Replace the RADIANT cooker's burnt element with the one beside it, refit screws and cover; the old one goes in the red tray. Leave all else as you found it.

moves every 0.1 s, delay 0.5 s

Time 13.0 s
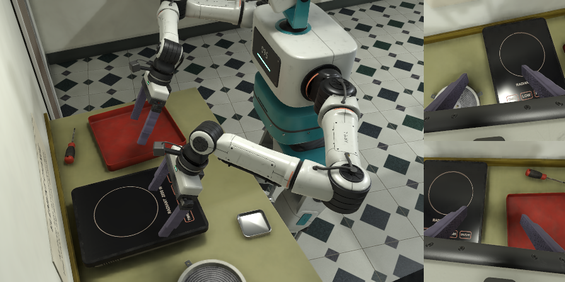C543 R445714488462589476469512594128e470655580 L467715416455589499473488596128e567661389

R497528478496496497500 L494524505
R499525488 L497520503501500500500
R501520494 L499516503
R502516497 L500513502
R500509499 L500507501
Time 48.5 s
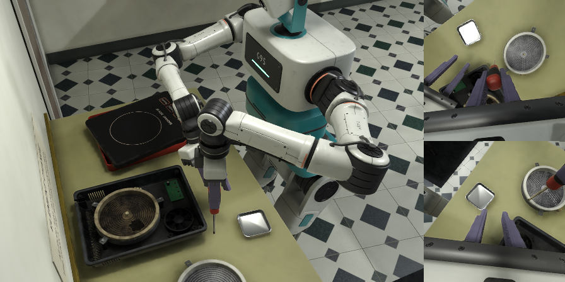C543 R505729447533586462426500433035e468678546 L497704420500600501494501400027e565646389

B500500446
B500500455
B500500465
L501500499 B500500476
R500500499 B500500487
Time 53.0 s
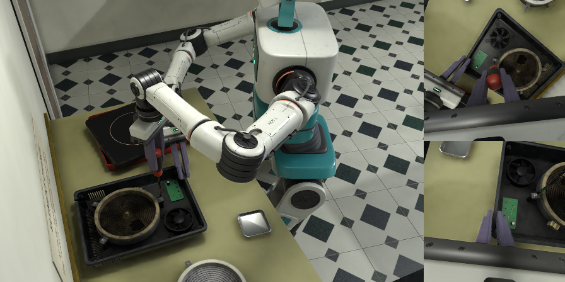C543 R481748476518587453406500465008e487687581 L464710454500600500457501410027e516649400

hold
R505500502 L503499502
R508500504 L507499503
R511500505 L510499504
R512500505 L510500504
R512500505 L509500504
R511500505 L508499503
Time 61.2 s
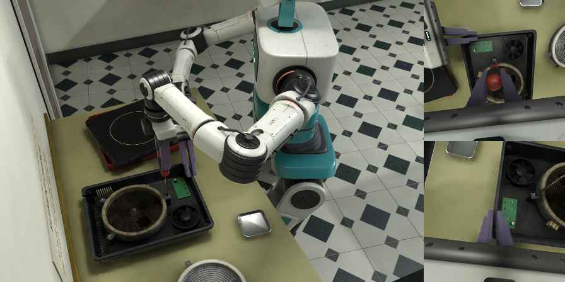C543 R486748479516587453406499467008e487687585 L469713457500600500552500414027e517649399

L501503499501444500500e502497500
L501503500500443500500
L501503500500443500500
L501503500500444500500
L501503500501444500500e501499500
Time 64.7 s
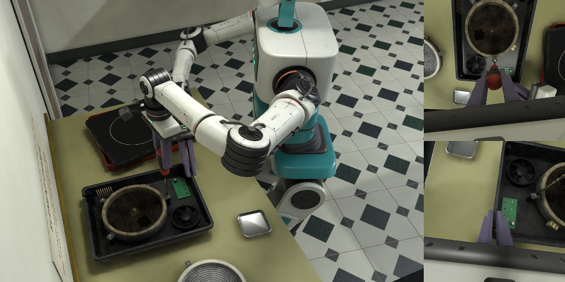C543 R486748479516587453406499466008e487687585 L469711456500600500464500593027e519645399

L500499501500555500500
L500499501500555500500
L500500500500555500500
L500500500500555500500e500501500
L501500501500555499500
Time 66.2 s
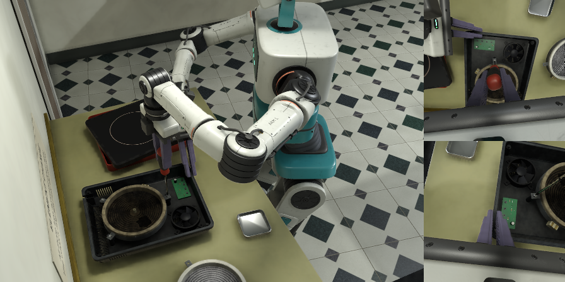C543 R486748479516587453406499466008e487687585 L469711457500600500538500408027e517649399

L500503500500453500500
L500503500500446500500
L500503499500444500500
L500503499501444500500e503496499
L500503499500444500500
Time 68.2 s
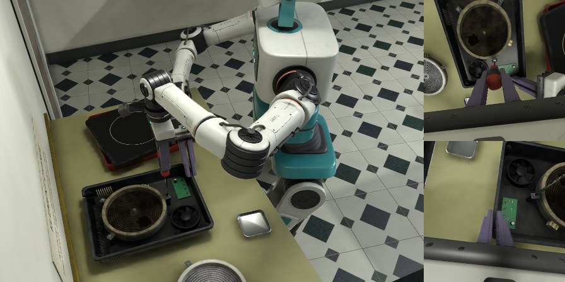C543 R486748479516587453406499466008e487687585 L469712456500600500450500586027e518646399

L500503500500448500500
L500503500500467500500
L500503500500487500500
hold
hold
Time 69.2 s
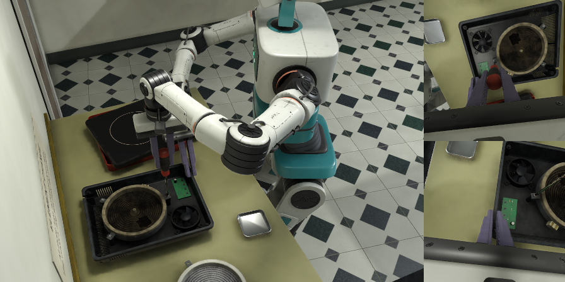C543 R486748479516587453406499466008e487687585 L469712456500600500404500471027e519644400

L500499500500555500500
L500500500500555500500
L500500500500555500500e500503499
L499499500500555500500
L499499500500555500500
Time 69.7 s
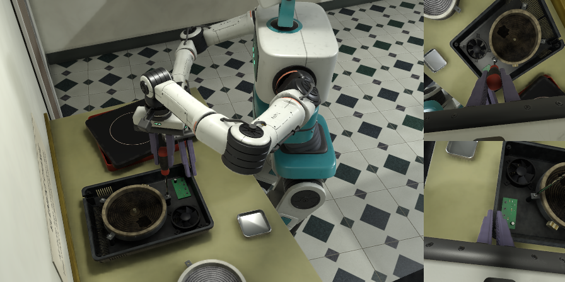C543 R486748479516587453406499466008e487687585 L469711456500600500407500536027e519644400

L500500500500555500500e500501500
L500500500501555500500
L500500501501555500500
L500500500500555500500
L500499500500555500500e500499500
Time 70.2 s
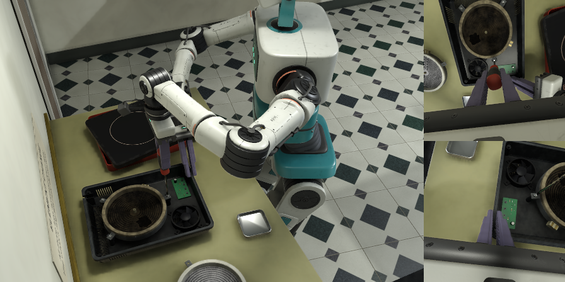C543 R486748479516587453406499466008e487687585 L469711456500600500485500599027e518646399

L500499501500555500500
L500499501500555500500
L500500500500555500500
L500500500500555500500
L501500501500555500500e500499500
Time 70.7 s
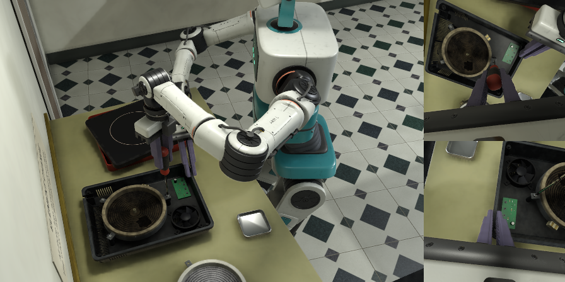C543 R486748479516587453406499466008e487687585 L469711456500600500578499563027e518647399

L501500501500555500500
L501499501500555500500
L501500500500555500500
L500501500500551500500
L500504500500532500500
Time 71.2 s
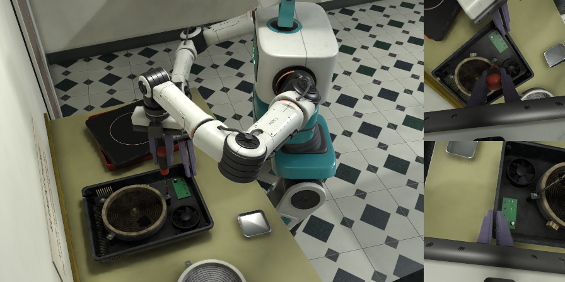C543 R486748479516587453406499466008e487687585 L469711456500600500593500464027e517648399

L500507500500510500500
L500505500500495500500
L500503500500485500500e501497500
L500503500500468500500
L500503500500453500500
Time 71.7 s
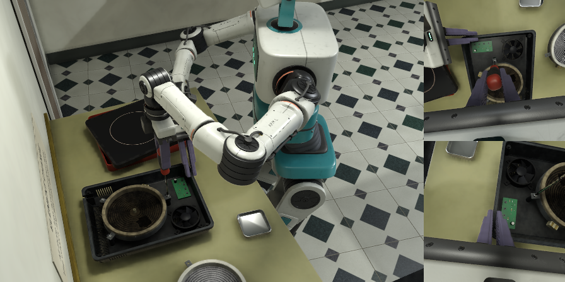C543 R486748479516587453406499466008e487687585 L469712457500600500530500405027e517651399

L500503500500446500500
L500503500500444500500e502497499
L500503499500444500500
L500503499501444500500
L501503500501443500500
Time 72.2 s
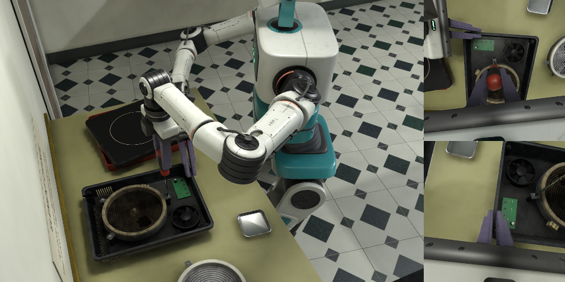C543 R486748479516587453406499466008e487687585 L469712457500600500567500426027e517650399

L501503500500443500500e502498499
L501503500500444500500
L500503500500444500500
L500503500500444500500e501497500
L501503500500444500500
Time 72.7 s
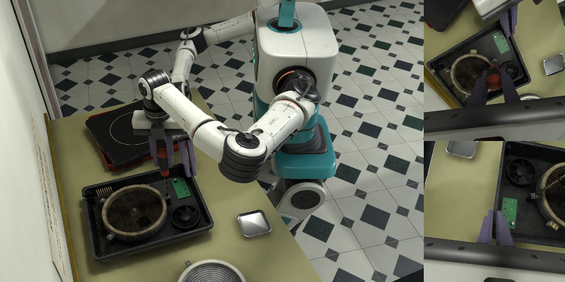C543 R486748479516587453406499466008e487687585 L469712456500600500598500521027e517649399

L501503500500444501500
L501503500500443501500e503497499
L500503500501443500500
L500503500501444500500
L500503500500444500500
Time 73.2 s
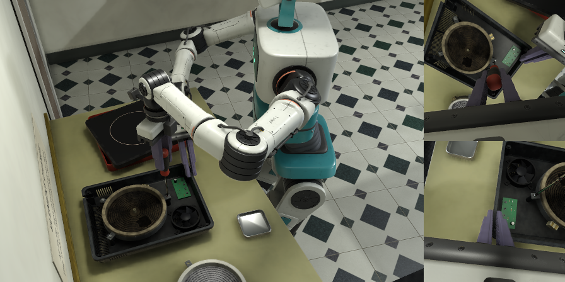C543 R486748479516587453406499466008e487687585 L469712456500600500531500595027e518647399

L501503500500444500500e501497500
L501503500500444500500
L501503500500444500500
L500503501500444500500e500497501
L500503501500447500500
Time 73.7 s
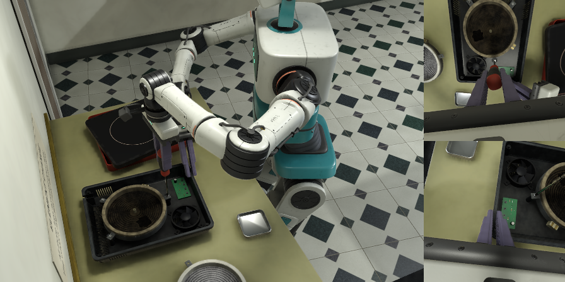C543 R486748479516587453406499466008e487687585 L469712456500600500433500574027e518646399

L500503500500466500500
hold
hold
hold
L501499500500505500500
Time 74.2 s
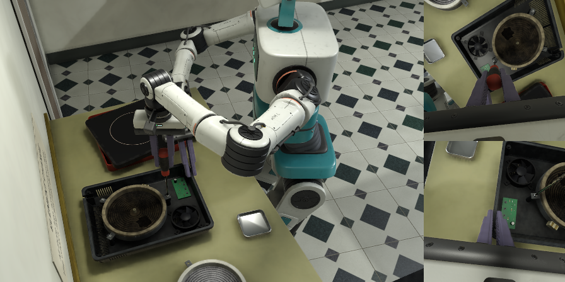C543 R486748479516587453406499466008e487687585 L469712456500600500402500481027e519644400

L501495500500514500500
L500495500500531500500e501497500
L500497500500547500500e500499500
L500499500500553500500
L500500500500554501500
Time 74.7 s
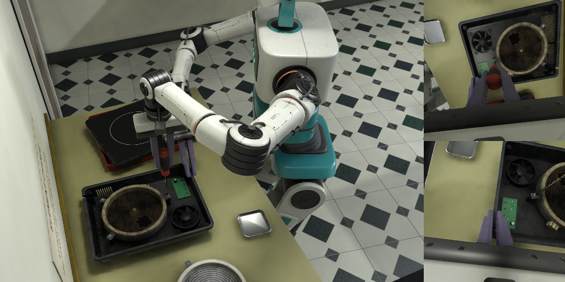C543 R486748479516587453406499466008e487687585 L469712456500600500403500475027e519644400

L500500500500555500500
L500499500500555500500e500501500
L499500500500555500500
L499499500500555500500
L500500500500555500500e500502499
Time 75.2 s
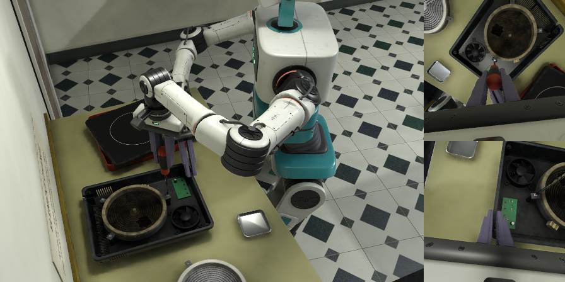C543 R486748479516587453406499466008e487687585 L469711456500600500416500554027e519645399

L500500500500555500500
L500499500500555500500
L500499500501555500500
L500500500501555500500e500502500
L500500500500555500500
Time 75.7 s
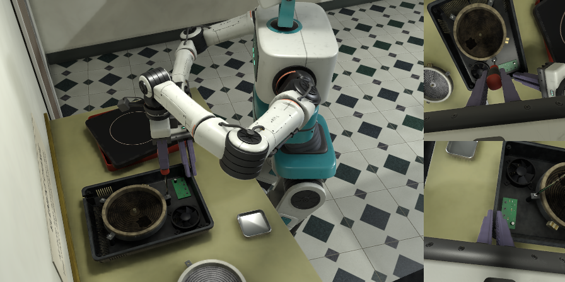C543 R486748479516587453406499466008e487687585 L469711456500600500505500600027e518647399

L500499501500555500500
L500500501500555500500e498501501
L500500501500555500500
L501500501500555500500
L501500500500555500500e500501500
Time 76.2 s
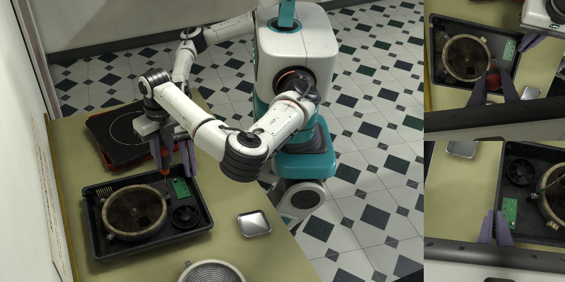C543 R486748479516587453406499466008e487687585 L469711456500600500589500546027e518648399

L500499500500555500500
L500499500500555500500
L501501500500551500500
L501505500500532500500
L500507500
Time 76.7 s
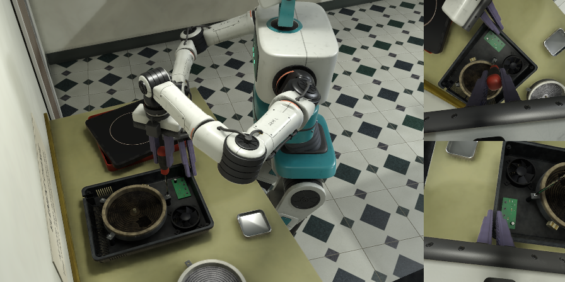C543 R486748479516587453406499466008e487687585 L469711456500600500584500446027e517649399

L500505500500496500500
L500503500500485500500e501497500
L500503500500468500500
L500503500500452500500
L500503500500445500500
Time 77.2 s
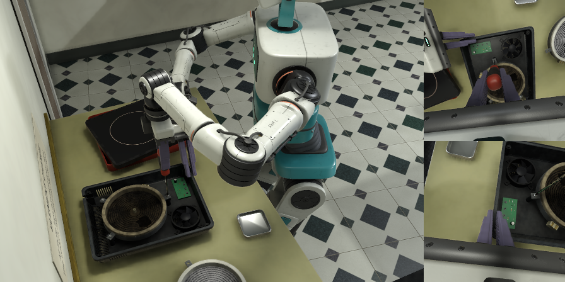C543 R486748479516587453406499466008e487687585 L469712456500600500529500404027e517651399

L500503500500444500500e501497500
L500503500500444500500
L500503499500444500500
L501503499500444500500
L501503499500444500500e503496499
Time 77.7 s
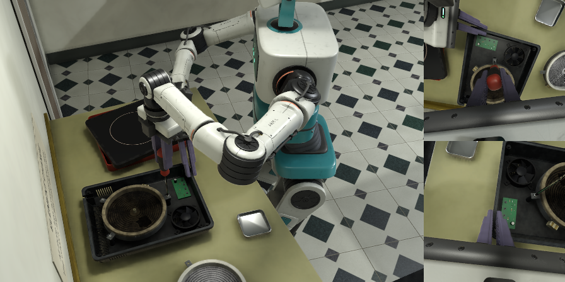C543 R486748479516587453406499466008e487687585 L469712456500600500581500442027e517650399

L501503500500444500500
L501503500500443500500
L501503500500443500500
L501503499500444500500
L501503500500444500500e502497499
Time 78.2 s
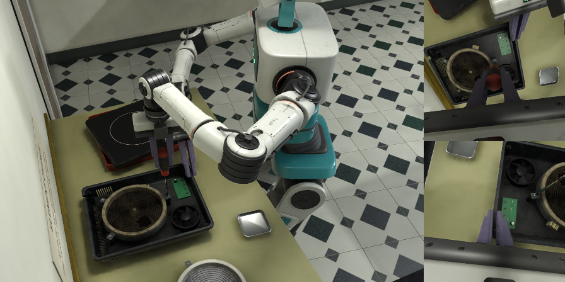C543 R486748479516587453406499466008e487687585 L469712456500600500591500541027e518649399

L501503500500444500500
L501503500500444500500
L501503500500444500500e501497500
L501503500500444500500
L501503500500444500500
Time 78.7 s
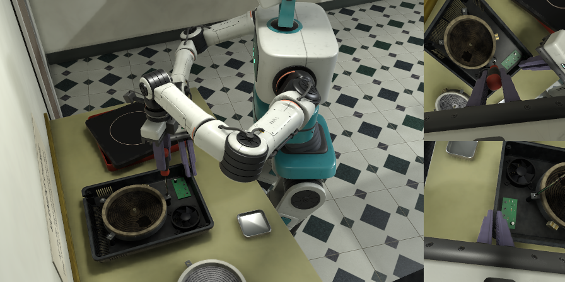C543 R486748479516587453406499466008e487687585 L469712456500600500510500599027e518648399

L500503500500444500500e500497501
L500503500500443500500
L500503501500443500500
L501503500500448500500
L501503500500467500500e501498500
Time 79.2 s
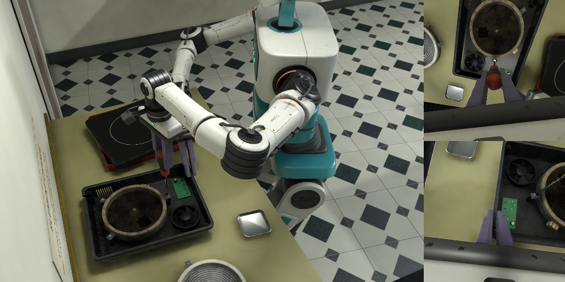C543 R486748479516587453406499466008e487687585 L469712456500600500419500559027e518646399

hold
L500503500
L500503500500499500500
hold
hold
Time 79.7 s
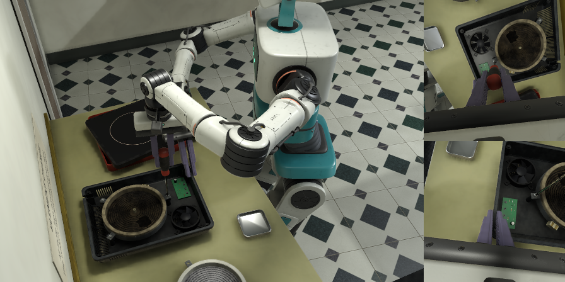C543 R486748479516587453406499466008e487687585 L469712456500600500404500473027e519645400

L500501500500501500500
L500499500500503500500
L500498500
L501497500
hold
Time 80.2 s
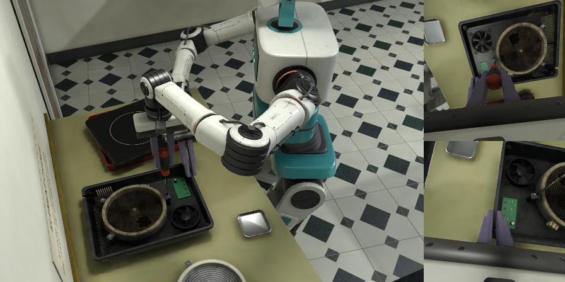C543 R486748479516587453406499466008e487687585 L469712456500600500404500471027e519645400

L500497501
L500496501
L500495500
L500496500
hold
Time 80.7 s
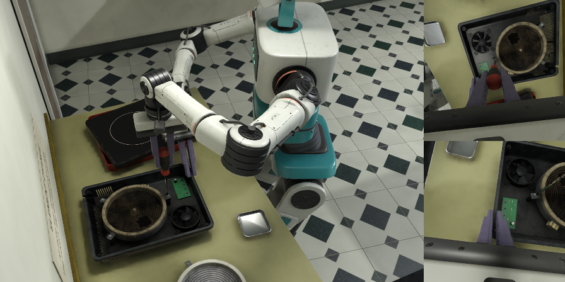C543 R486748479516587453406499466008e487687585 L469711456500600500403500474027e519644400

hold
hold
hold
hold
L501500499
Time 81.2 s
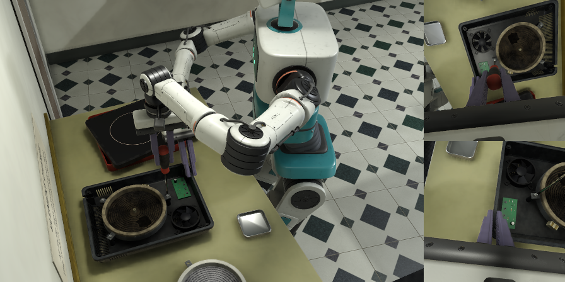C543 R486748479516587453406499466008e487687585 L469710456500600500403500474027e519644400

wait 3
L499496500500503500500
L498492500500508500500
L494493500500518500500
L490497499500529500500
L487499499500540500500e493498505
L484500499500547500500e492497506
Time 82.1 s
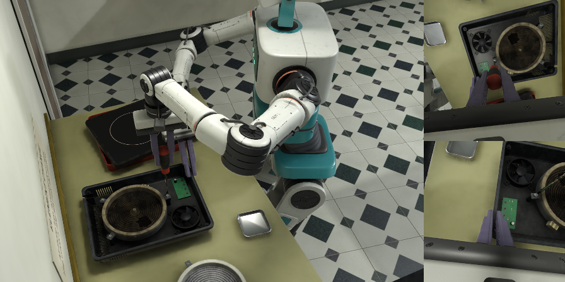C543 R486748479516587453406499466008e487687585 L469709456500600500403500476027e519644400

L483499499500550500500
L483499498500552500500
L483499498500553501500
L482500499500553501500
L482500499500553500500e490501507
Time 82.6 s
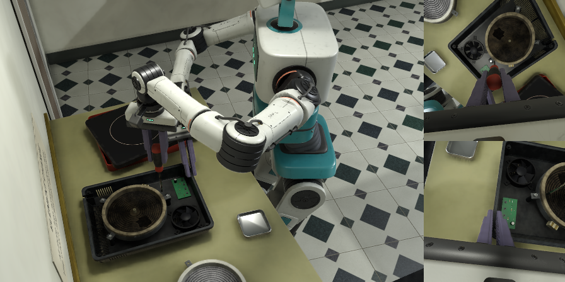C543 R486748479516587453406499466008e487687585 L463708456500600500406500535027e516643402

L482499499500553500500e491500507
L483499499500553501500e491501507
L483499498500553501500e491502507
L483500498500553500500e490502508
L483500499500553500500
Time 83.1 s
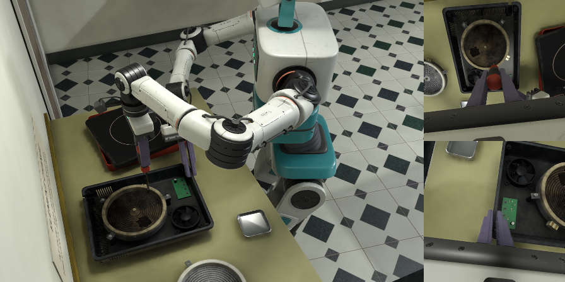C543 R486748479516587453406499466008e487687585 L453707455501600500479500598027e510645406

L482499499500553500500
L482499499500553500500
L483500499500553500500
L483499498500553501500
L483499498500553501500e491500510
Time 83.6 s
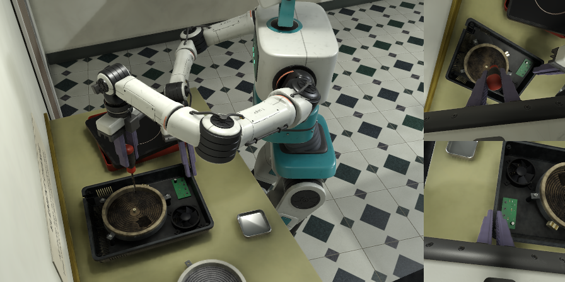C543 R486748479516587453406499466008e487687585 L444707454500600500571500570027e504646410

L482499499500553500500e491499512
L482499499500553500500e491501512
L483499499500553500500e490501513
L483499499500552501500
L484500499500549501500
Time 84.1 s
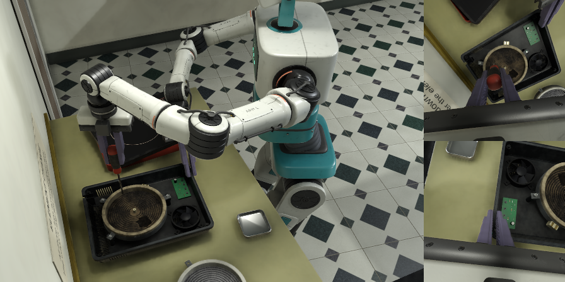C543 R486748479516587453406499466008e487687585 L434707454500600500597500478027e499648416

L486500498500542500500
L489501499499534500500
L493505500499522501500
L497509500500510501500
L499507500
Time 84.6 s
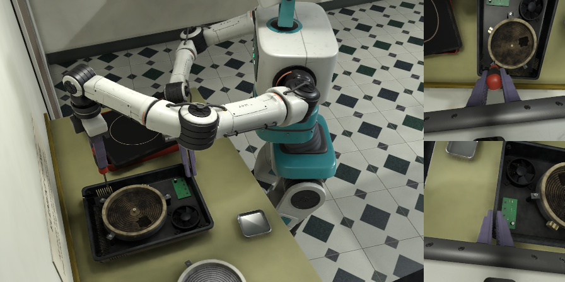C543 R486748479516587453406499466008e487687585 L424707453500600500536500407027e493648423

L500502500500501500500
hold
hold
L501502499
L500506499
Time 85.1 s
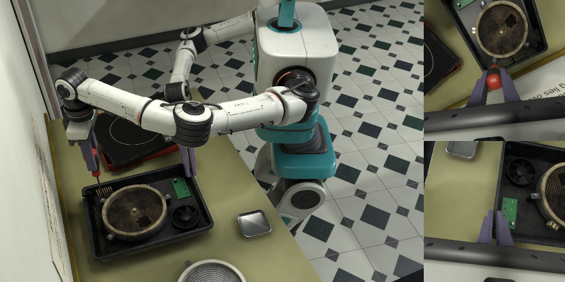C543 R486748479516587453406499466008e487687585 L421710453500600500501500400027e491650426

L500508500
L500508500500496500500
L500505500500478500500
L500504499500459500500
L500503500500450499500
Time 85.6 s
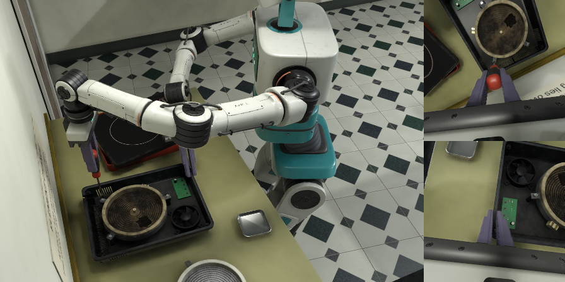C543 R486748479516587453406499466008e487687585 L421711453500600500501500400027e491651426

L500503499500448499500
L500503500500448500500
L501503499500448500500e501496499
L500503499500448500500
L500503499500448499500
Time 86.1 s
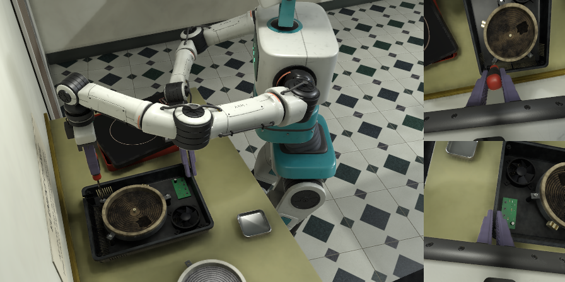C543 R486748479516587453406499466008e487687585 L421713453500600500550500413027e491652426

L500503499500447499500
L501503500500447500500
L501503500499448500500
L501503499500448500500
L501503499500448499500
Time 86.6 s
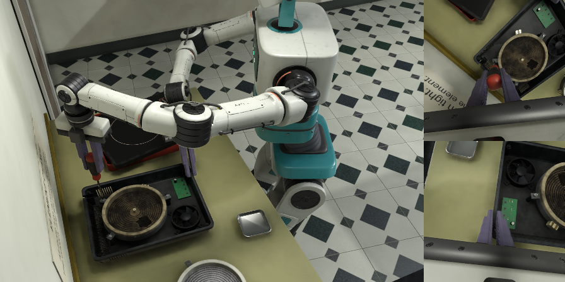C543 R486748479516587453406499466008e487687585 L421713453500600500600500493027e491650426

L501503499500448499500
L501503500500448499500
L501503500500448500500e500496500
L501503500500448500500
L501503500500447499500
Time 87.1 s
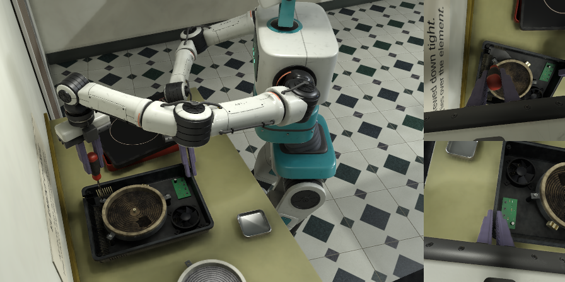C543 R486748479516587453406499466008e487687585 L421713452500600500561500579027e491650426

L501503499500447499500
L501503500500448499500
L501503500500448500500
L501503500500448500500
L501503500500448499500e500496502
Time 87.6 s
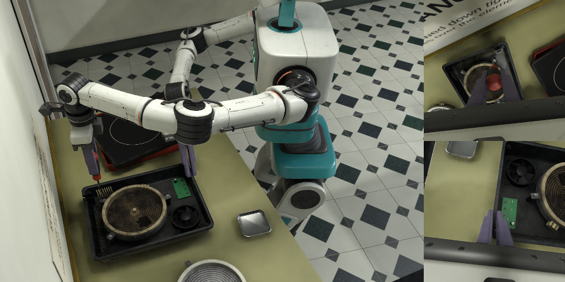C543 R486748479516587453406499466008e487687585 L421713453499600500468500595027e491648426

L500503500500448499500
L500503500500448499500
L501503500500448500500
L501503500500447500500
L500503500500451499500
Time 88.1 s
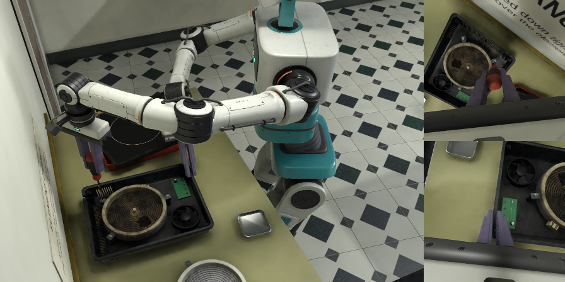C543 R486748479516587453406499466008e487687585 L421713453499600500403499526027e492647426

L500503500500470499500
L501503500500489500500
hold
L500503500
L500502500500501499500
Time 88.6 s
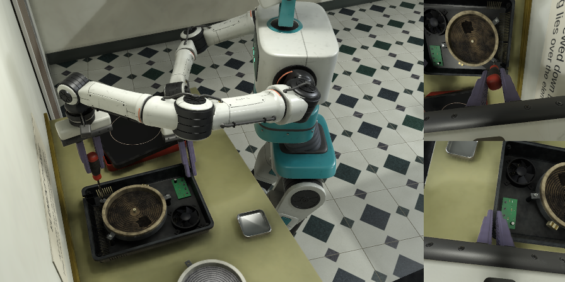C543 R486748479516587453406499466008e487687585 L421713453500600500424500436027e492645427

L500499500500506499500
L501495500500515500500
L501494500499531500500
L500496500499547500500
L500499500500554500500
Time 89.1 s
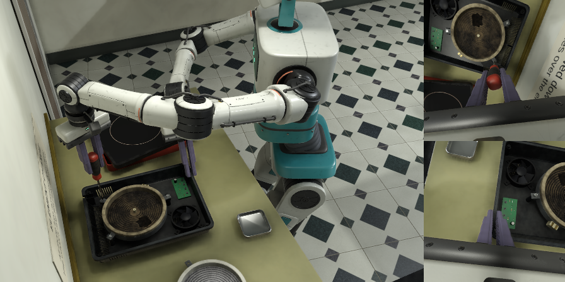C543 R486748479516587453406499466008e487687585 L421713453500600500430500429027e492645427

L500500500500555500500e500500500
L500499500500555500500
L500499500500555500500
L500500500500555500500
L500500500500555500500
